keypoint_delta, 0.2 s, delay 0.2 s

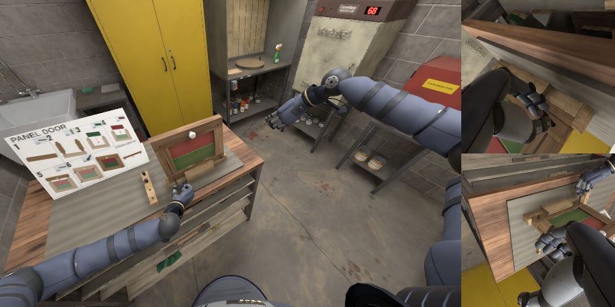R 197 344 545, -24 51 83, -59 60 -54, 69, tips 15 5 125, 21 89 125, 4 88 125, -13 89 122, -27 91 109. L -233 597 371, -58 16 80, -75 -50 -44, 6, tips 16 -36 124, 24 -56 126, 6 -57 126, -10 -42 57, -22 -41 52. Base. Head -5 46. Camera 670, 0 72 70, 100 0 0

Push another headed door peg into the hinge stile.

R500500500497503497503498502t500500500i500500500m500500500r500500500l500501500 L498498503504504503495499498t499492498i499503499m499505497r500500500l500500500 B500500500 E500500
